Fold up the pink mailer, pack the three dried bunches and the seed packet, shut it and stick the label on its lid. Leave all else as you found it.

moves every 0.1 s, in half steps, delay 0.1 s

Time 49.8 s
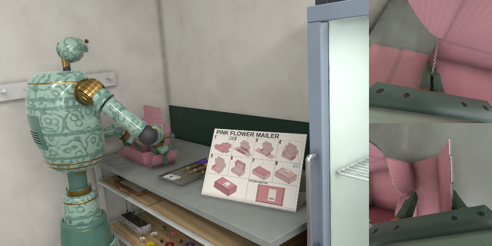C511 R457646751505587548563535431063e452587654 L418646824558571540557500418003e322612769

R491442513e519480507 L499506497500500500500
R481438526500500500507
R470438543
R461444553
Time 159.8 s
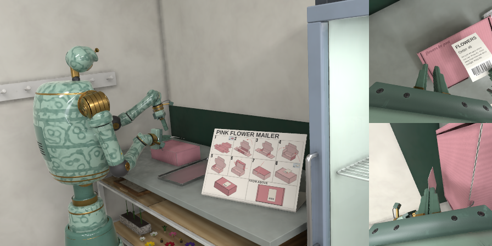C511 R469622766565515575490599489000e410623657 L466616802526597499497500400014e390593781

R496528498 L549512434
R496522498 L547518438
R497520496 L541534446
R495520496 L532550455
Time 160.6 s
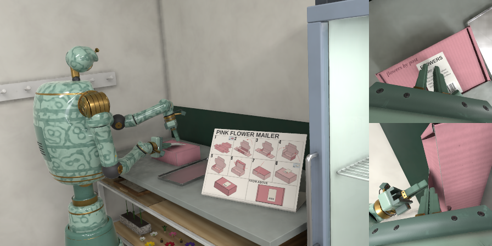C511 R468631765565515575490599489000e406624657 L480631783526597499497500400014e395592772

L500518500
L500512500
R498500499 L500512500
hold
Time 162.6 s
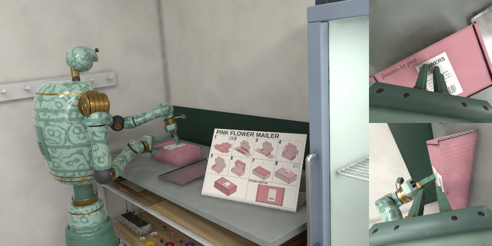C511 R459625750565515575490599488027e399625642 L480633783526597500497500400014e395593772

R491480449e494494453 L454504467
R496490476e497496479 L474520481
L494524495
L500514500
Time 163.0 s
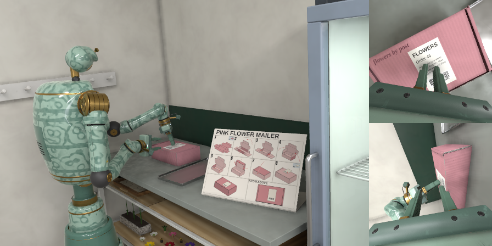C511 R456621740565515575491599489040e398624632 L473633777527596500497501400014e389600770

L498502499
R502500501 L496488498
L482480487
L459486470
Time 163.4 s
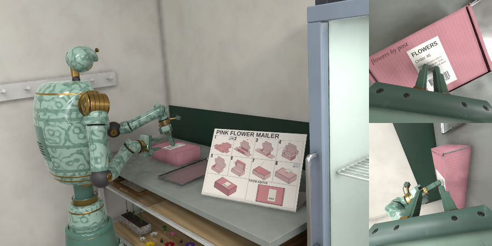C511 R457621740565515575491599489040e398624632 L472633777526597500497500400014e389601770

L456504466
L476522480
L492526494
L498514499
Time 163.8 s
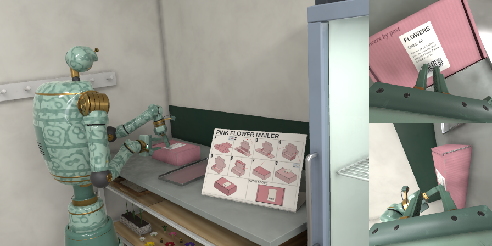C511 R456621740565514575491599489040e398624632 L465634772527596499497500400014e383607766

L498490499
L497456501
L497428512500502500508
L488424530
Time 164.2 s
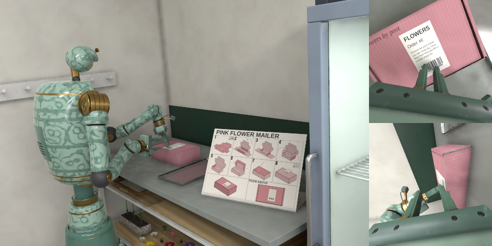C511 R457621740565515575491599489040e398624632 L465630772526597499497500400014e384606765

L478436547499500502515e515484511
L474450561
L469464570500500500514e495490539
L467472575e477488571
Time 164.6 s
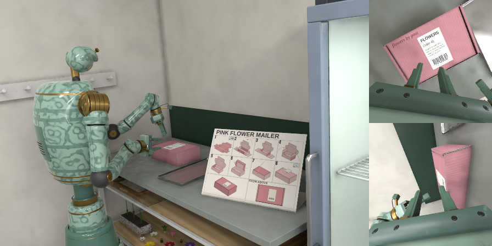C511 R457621740565515575491599489040e398624632 L460615783526597498496499400049e387602770

L472484560e473486571
L485494528e484492539
hold
hold
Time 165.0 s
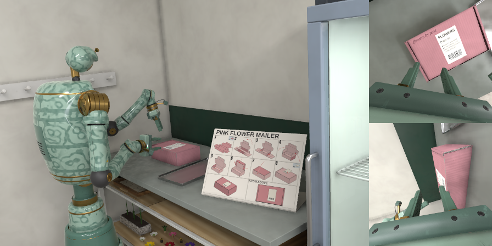C511 R456621740565515575491599489040e398624632 L455612793526596499496500400050e383601779

hold
hold
hold
hold
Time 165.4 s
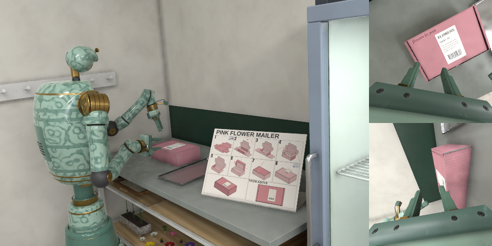C511 R457621740565515575491599489040e398624632 L455612793526597499496500400050e383601779

hold
hold
hold
hold
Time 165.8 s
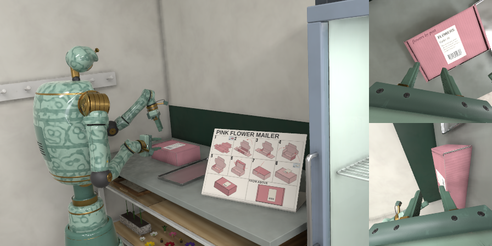C511 R457621740565515575491599489040e398624632 L455613793526597499496500400050e383601779

hold
hold
hold
hold
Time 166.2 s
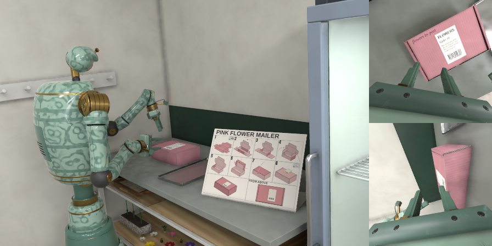C511 R457621740565515575491599489040e398624632 L455613793526597499496500400050e383601779

done
